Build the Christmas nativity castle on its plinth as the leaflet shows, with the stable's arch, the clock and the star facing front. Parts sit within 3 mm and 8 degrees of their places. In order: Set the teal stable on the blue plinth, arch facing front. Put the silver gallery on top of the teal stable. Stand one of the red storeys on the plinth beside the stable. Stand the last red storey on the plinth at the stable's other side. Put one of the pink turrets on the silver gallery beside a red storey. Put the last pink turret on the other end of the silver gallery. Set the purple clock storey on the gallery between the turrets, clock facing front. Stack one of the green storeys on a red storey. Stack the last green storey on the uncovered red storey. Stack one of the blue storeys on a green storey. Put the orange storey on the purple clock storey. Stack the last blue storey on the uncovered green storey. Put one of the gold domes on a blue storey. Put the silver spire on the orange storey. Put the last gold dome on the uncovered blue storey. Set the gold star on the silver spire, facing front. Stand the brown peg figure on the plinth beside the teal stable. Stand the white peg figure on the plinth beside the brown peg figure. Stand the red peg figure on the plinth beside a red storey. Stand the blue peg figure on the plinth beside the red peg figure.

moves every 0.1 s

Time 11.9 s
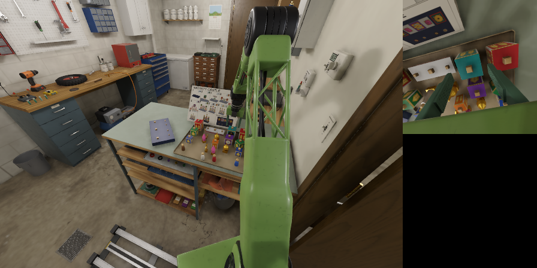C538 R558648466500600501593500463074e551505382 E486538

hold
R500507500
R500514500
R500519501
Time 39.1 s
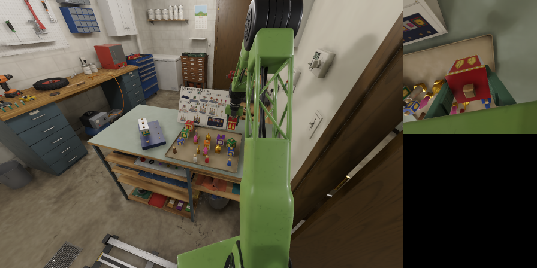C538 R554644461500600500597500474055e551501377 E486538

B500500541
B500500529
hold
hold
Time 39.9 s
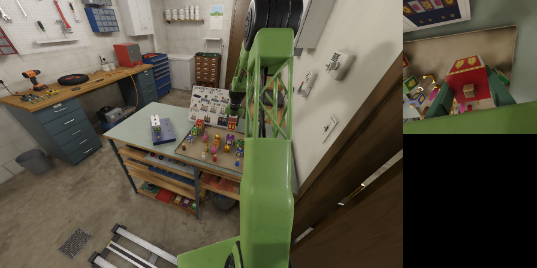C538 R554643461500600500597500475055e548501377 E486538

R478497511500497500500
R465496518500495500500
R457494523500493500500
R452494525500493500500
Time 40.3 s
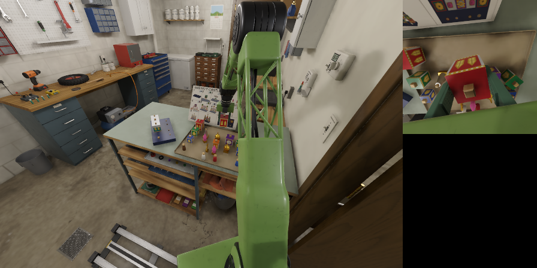C538 R538641469500600500599500483055e541503380 E486538

R450494525500493500500
R451493525500492500500
R451493525501492501500
R451494525501492501500
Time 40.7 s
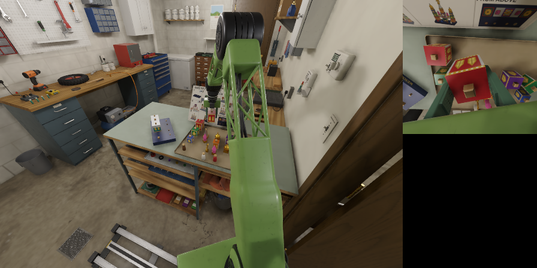C538 R517639480500600500600500495055e529508385 E486538

R450494525500493500500
R449494524500493500500
R449495523500493500500
R449494520501493501500
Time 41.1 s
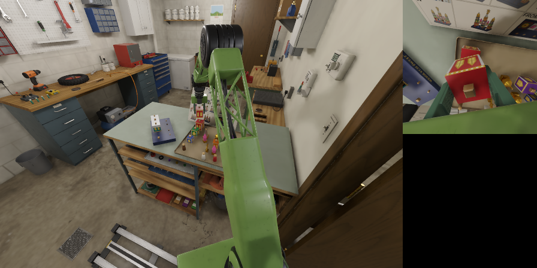C538 R497636489501600500600499504055e517515391 E486538

R448495520501493501500
R448494518500494500500
R447495516500494500500
R446495514500494500500
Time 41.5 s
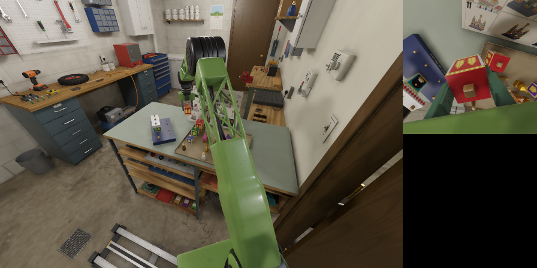C538 R471634498500600500599500515055e504524396 E486538

R446495513500494501500
R446496511500495501500
R446496509501495500500
R444496507501495500500
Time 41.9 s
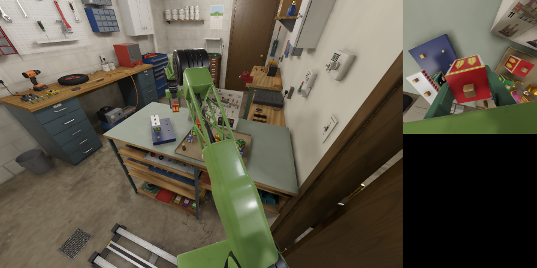C538 R448631502500600500597500523055e491533399 E486538

R444496506500496500500
R445497505500496500500
R445497503500496501500
R445499502500496501500
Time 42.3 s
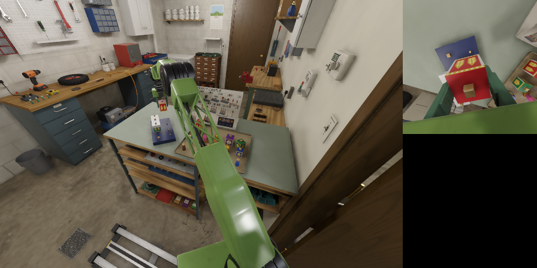C538 R424630504500600500596500529055e477545402 E486538

R447505502500497500500
R457519501500497500500
R470532501
R484540501
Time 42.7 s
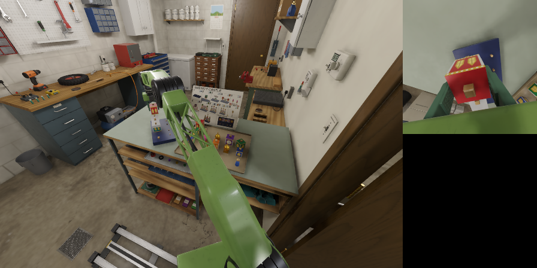C538 R407640504500600500595500532055e465559405 E486538

R494543500
R500536500
R501526500
R500513500
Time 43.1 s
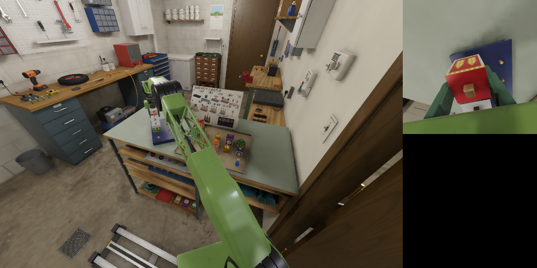C538 R407654504500600500595500532055e463564407 E486538

hold
hold
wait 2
R500503499
R500507498
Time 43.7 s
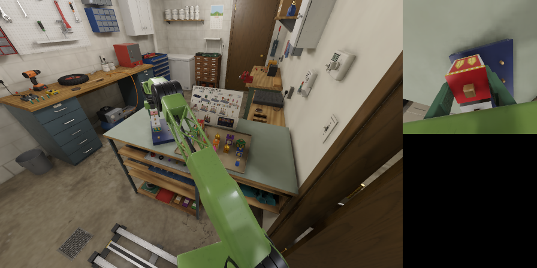C538 R406655504500600500595500532055e463565407 E486538

R499508498
R499507499
R500507500
R500507500
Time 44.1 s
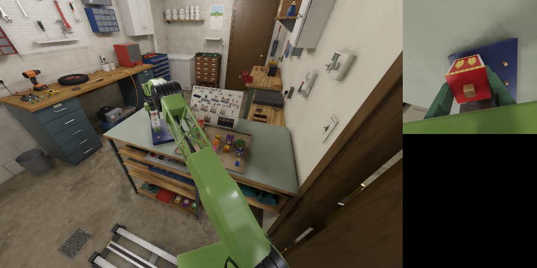C538 R406658504500600500595500532055e462566407 E486538

R500504500
hold
hold
R500500500500500500513
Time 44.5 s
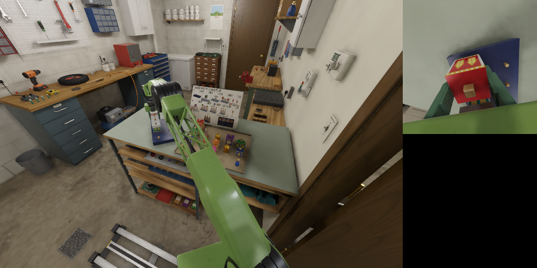C538 R406659504500600500595500532055e462566407 E486538

hold
hold
hold
R500499500
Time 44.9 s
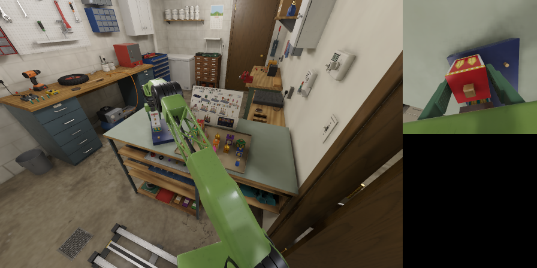C538 R406659504500600500595500532068e462566407 E486538

R500489500
R501476500
R504461499
R508451499500501500504
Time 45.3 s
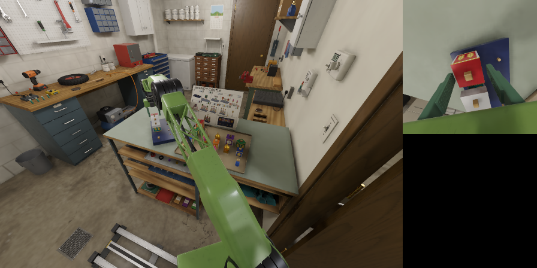C538 R407647503500600500595500532068e463562406 E486538

R519450497500504500500
R530456496500507500500
R542468494500509500500
R549481493500511500500
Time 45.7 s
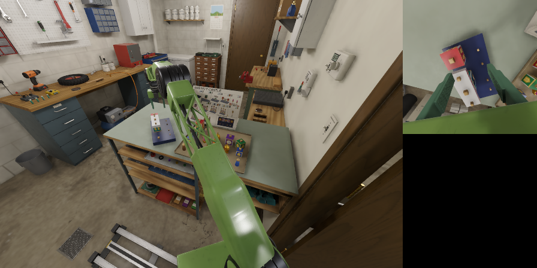C538 R422630501500600500598500521072e472547401 E486538

R554495492500512500500
R555503492500512500500
R555508492500512500500
R555510493499512500500
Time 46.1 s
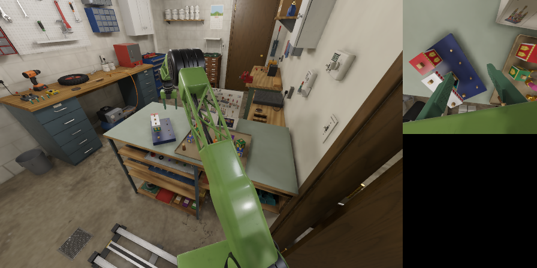C538 R446632498499600500600501503072e487532397 E486538

R555511493499512499500
R555510493500512499500
R554510492500512500500
R555510492500512500500
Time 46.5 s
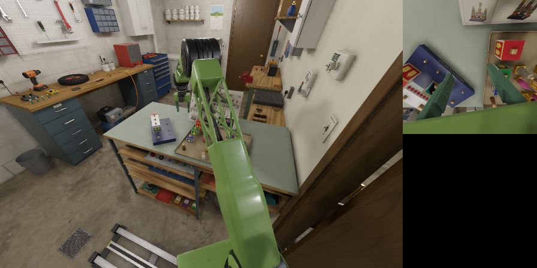C538 R469637495499600500599501485072e500525395 E486538

R555511492500512500500
R554510492500512500500
R552512493500512499500
R546516494499510499500
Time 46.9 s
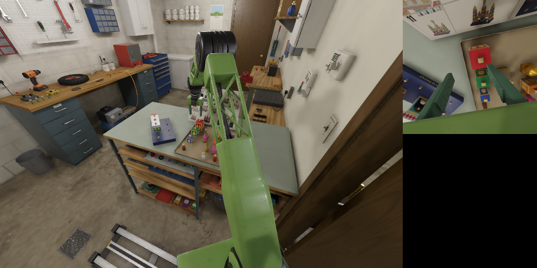C538 R492642492500600500594500467072e513520394 E486538

R529518496499506500500
R512519499500503500500
R502514500
hold
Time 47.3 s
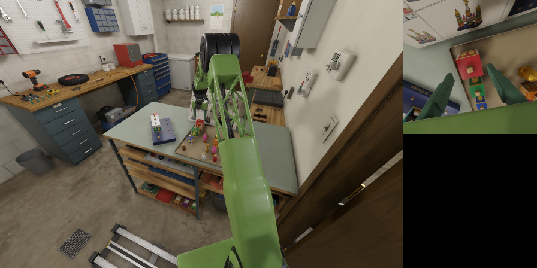C538 R498648491500600500593500463072e517521396 E486538

hold
hold
hold
R500508500
R500516500
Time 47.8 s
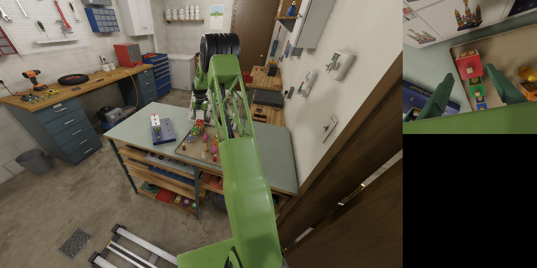C538 R498649491500600500593500463072e516522397 E486538

R500521500
R500521500
R501522500
R501523499
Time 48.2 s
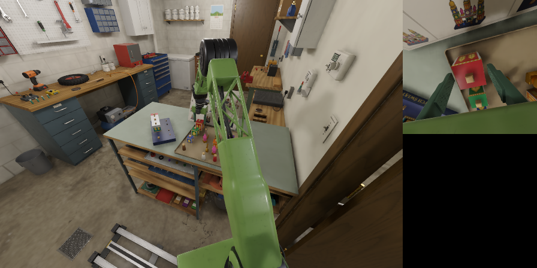C538 R498659491500600500593500463072e516526401 E486538

R500520499
R500515500
R500508500
R500503500
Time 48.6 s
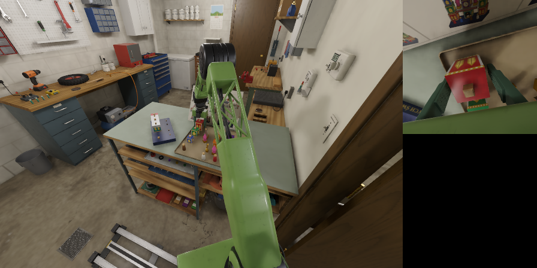C538 R498666491500600500593500463072e515529403 E486538

hold
R500500500500500500460
R500500500500500500460
R500500500500500500460
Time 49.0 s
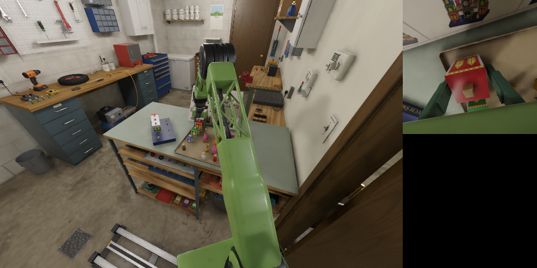C538 R498666491500600500593500463063e515529403 E486538

R500500500500500500460
R500500500500500500490
R500500500500500500490
R500499500500500500490
R500493500
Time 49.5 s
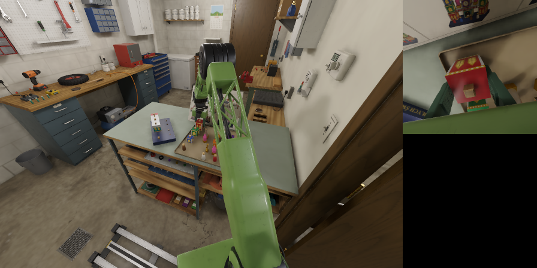C538 R498666491500600500593500463055e515529403 E486538

R500485500
R500475500
R500470500
R500471500
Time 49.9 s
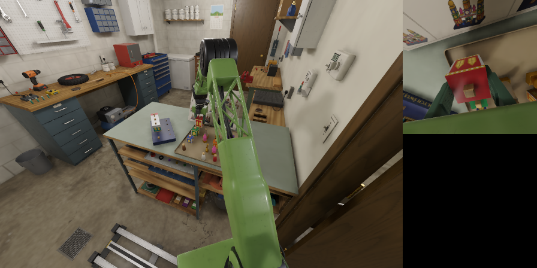C538 R498656491500600500593500463055e516524399 E486538

R500477500
R500486500
hold
hold
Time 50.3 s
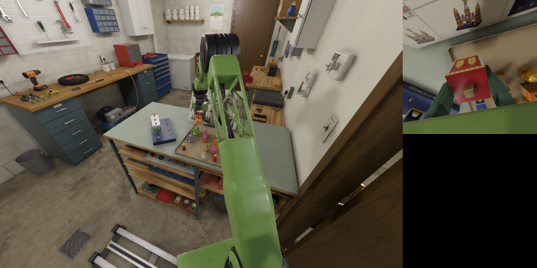C538 R498650491500600500593500463055e516521397 E486538

hold
R498490499
R494482496500498500500
R479481488500494500500
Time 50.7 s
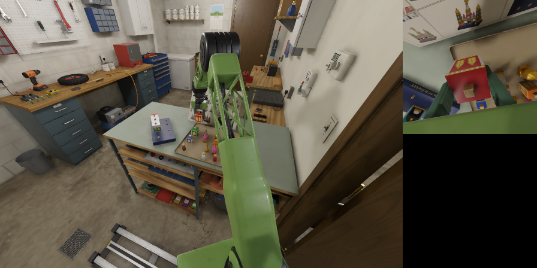C538 R497647490500600500593500464055e516520395 E486538

R464487481500490500500
R455489477500488500500
R455490475500488500500
R455490475500488500500
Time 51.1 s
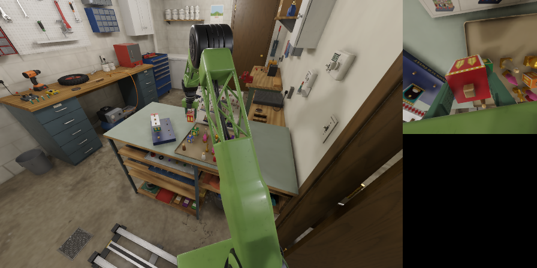C538 R480641481500600500598500480055e507514388 E486538

R454489475500487500500
R454490475499487500500
R455491476499488500500
R455490476500488501500
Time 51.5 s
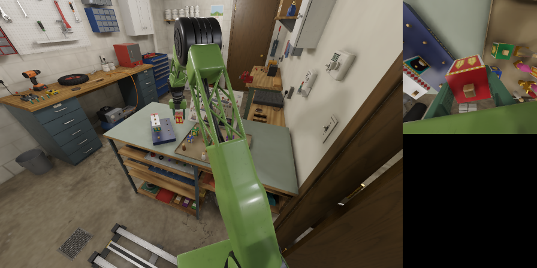C538 R460637470501600500600499499055e496511380 E486538

R454489475500487501500
R454490475500487500500
R454492476500488500500
R455494476500488500500
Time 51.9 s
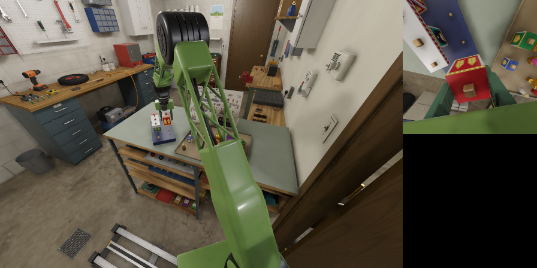C538 R442633461500600500599500516055e487508372 E486538

R458499477499488500500
R466515482499491500500
R477530488500494501500
R489540494500497501500
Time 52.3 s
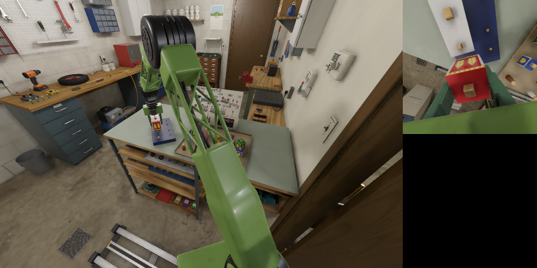C538 R425639451500600500595500531055e477511370 E486538

R497540498
R500534500500500500500
R500524500
R500511500
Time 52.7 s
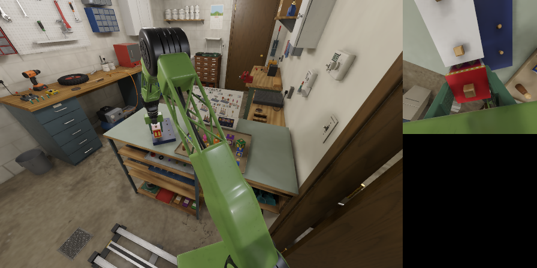C538 R424653451500600500595500532055e473517375 E486538

R501504500
R501500500
hold
hold
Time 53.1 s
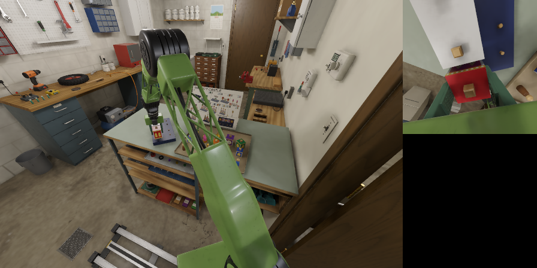C538 R424654451500600500595500532055e473518376 E486538

hold
R500503500
R501507499
R501508499
R501506500
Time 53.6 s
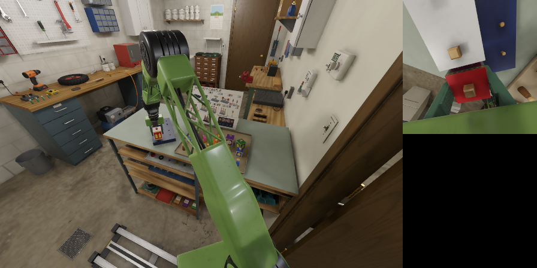C538 R425656450500600500595500532055e473519376 E486538

R500507500
R500509500
R500505500
hold
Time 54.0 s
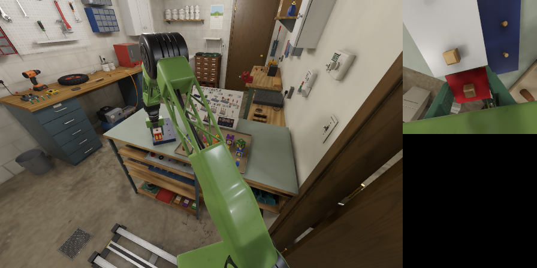C538 R425659451500600500595500532055e472520377 E486538

hold
R500500500500500500513
hold
hold
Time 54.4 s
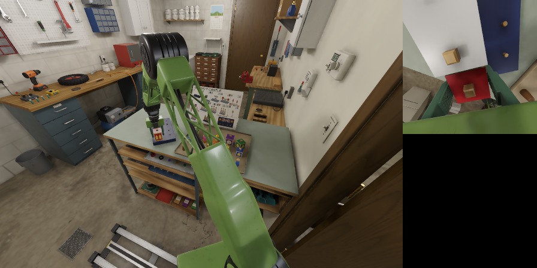C538 R425659451500600500595500532060e472520377 E486538

hold
R500498500
R500489500
R501477499
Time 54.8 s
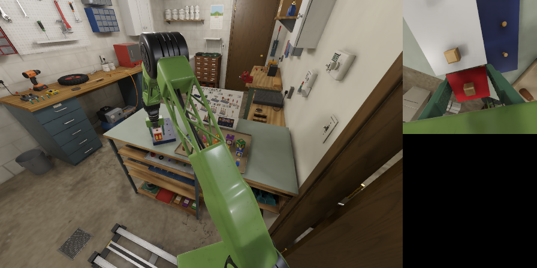C538 R425658451500600500595500532068e473519377 E486538

R505463496
R511457492500499500500
R524469484500498500500
R538488479500498500476
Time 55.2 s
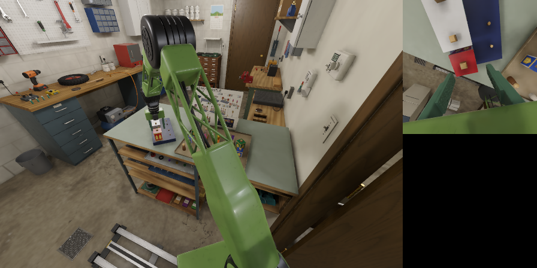C538 R430642447500600500594500534068e479509369 E486538

R548500483500498500500
R553503491
R555505499499499500500
R555504503499499499500
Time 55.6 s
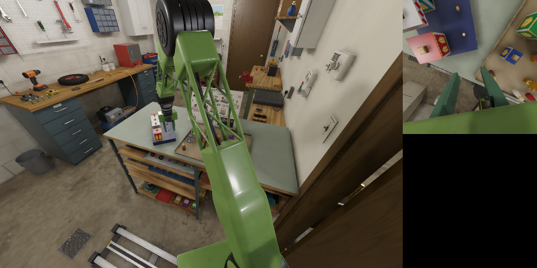C538 R449643442499600500594500535044e492502366 E486538

R555503505500499499500
R554502506
R554502507500499500500
R554504507
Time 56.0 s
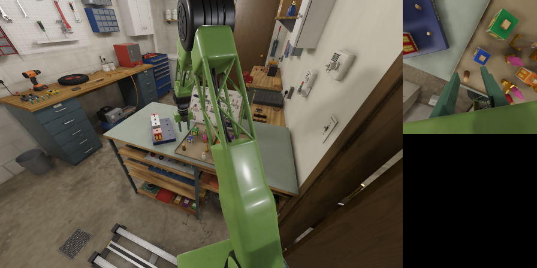C538 R476644445499600500593500537044e505499368 E486538

R555503507
R555503507500499499500
R552505506
R546508506
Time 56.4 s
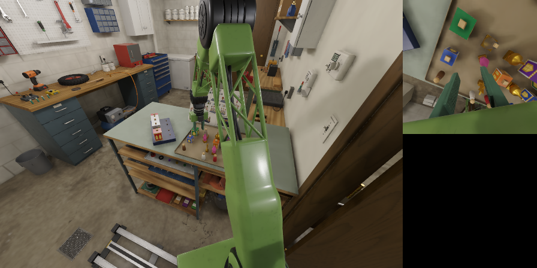C538 R499646448500600500592500538044e518498371 E486538

R529515504
R511518501
R501513500
hold
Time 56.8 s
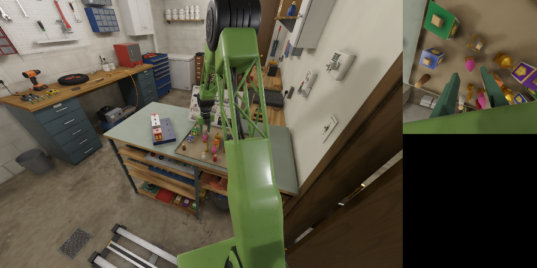C538 R507652449500600500592500538044e521501375 E486538

hold
hold
hold
R500507500
R501515500
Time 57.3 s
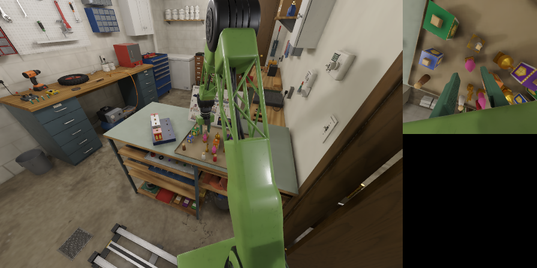C538 R507653449500600500592500538044e521501376 E486538

R501520501
R500521500500499500500
R500522500
R501521500
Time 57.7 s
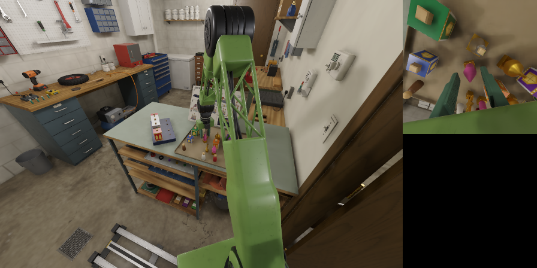C538 R507662449500600500592500539044e520506381 E486538

R501518500
R500515500
R500508500
hold
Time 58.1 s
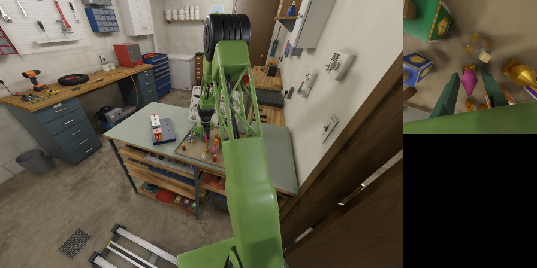C538 R507668449500600500592500539044e520509385 E486538

hold
R500500500500500500460
R500500500500500500460
R500500500500500500460
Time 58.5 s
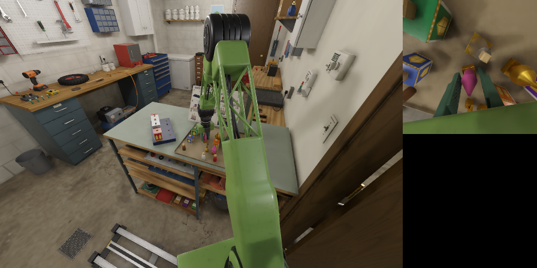C538 R508668449500600500592500539030e520509385 E486538

hold
R500499500
R500492500
R500483500
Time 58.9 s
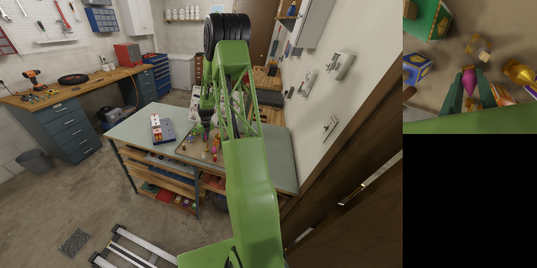C538 R508667449500600500592500539026e520509384 E486538

R500472500
R500465500
R500466500
R500472500
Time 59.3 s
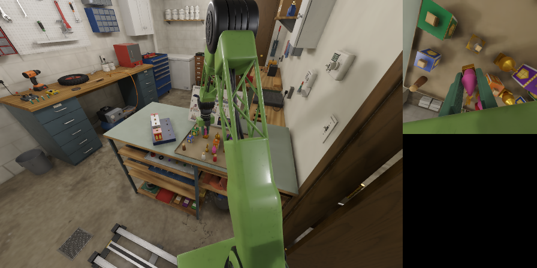C538 R507654449500600500592500539026e521502376 E486538

R500485500
hold
hold
hold
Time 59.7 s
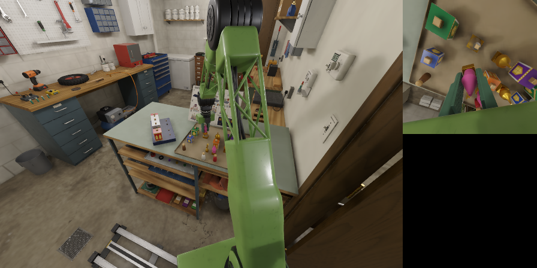C538 R508650449500600500592500539026e522500374 E486538

R492498503500497500500
R483496507500493500500
R473494511500488500500
R467493515500485500500
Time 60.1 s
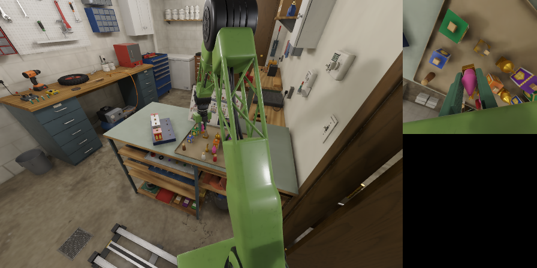C538 R501648452500600500588500548026e518501374 E486538

R462492517500483500500
R461492517500482500500
R461491517501482500500
R461492517501482500500
